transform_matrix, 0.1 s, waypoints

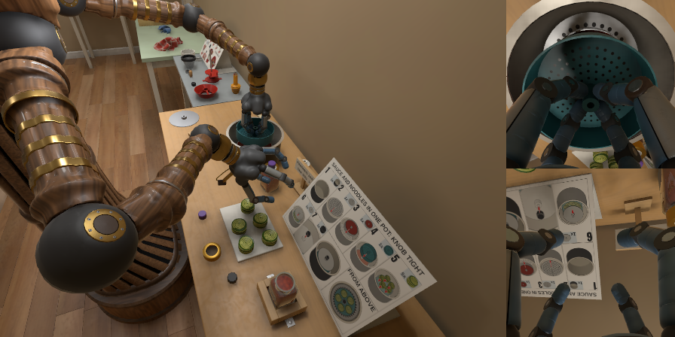R 603 -381 197, 74 -19 -64, 62 58 54, 100, tips 0 -60 179, 59 0 179, 0 60 179, -60 0 179. L 662 -28 155, 0 0 -100, 97 24 0, 15, tips 0 18 177, 19 0 177, 0 -17 176, -17 0 177. Base. Camera 309 -892 804, 27 67 -69, 94 -35 3
right matrix: -0.267 0.617 0.740 0.603 0.794 0.576 -0.194 -0.381 -0.546 0.535 -0.644 0.197; gripper: 0.100; thumb: 0.000 -0.060 0.179; index: 0.059 0.000 0.179; middle: 0.000 0.060 0.179; ring: -0.060 0.000 0.179
left matrix: -0.242 0.970 -0.001 0.662 0.970 0.242 0.000 -0.028 0.000 -0.001 -1.000 0.155; gripper: 0.015; thumb: 0.000 0.018 0.177; index: 0.019 0.000 0.177; middle: 0.000 -0.017 0.176; ring: -0.017 0.000 0.177
base: 0.000 0.000 0.000

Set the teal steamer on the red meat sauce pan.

right matrix: -0.273 0.625 0.732 0.603 0.796 0.574 -0.193 -0.382 -0.540 0.530 -0.654 0.197
left matrix: -0.246 0.969 0.010 0.662 0.969 0.246 -0.008 -0.028 -0.010 0.008 -1.000 0.115; gripper: 0.001; thumb: 0.000 -0.002 0.165; index: -0.009 0.000 0.158; middle: 0.003 0.007 0.160; ring: 0.009 0.003 0.159
